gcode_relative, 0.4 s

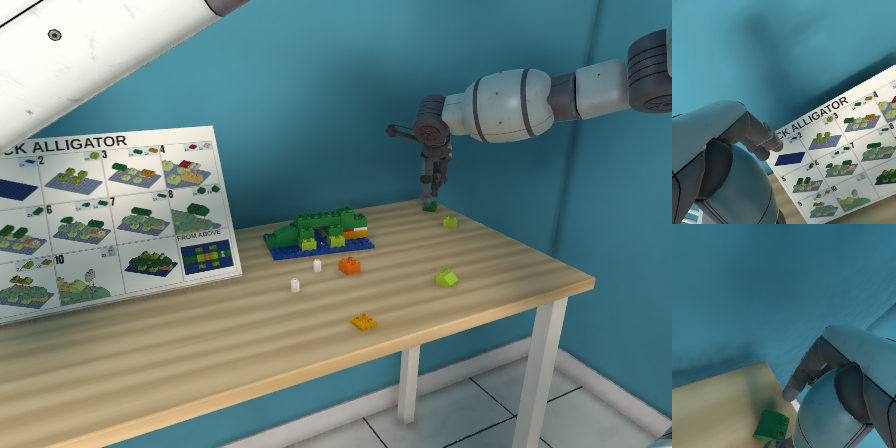R 789 -434 782, 2 -3 -100, 51 -86 4, 29, tips 21 24 153, 22 92 154, 9 54 93. L 637 451 1133, 0 0 -100, -100 0 0, 119, tips 21 14 152, 30 -130 154, 6 -130 154. Base. Camera -151 461 1199, 78 -50 -37, -53 -85 1

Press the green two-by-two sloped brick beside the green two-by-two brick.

T1 G91 G1 X0.7 Y-0.2 Z-16.2
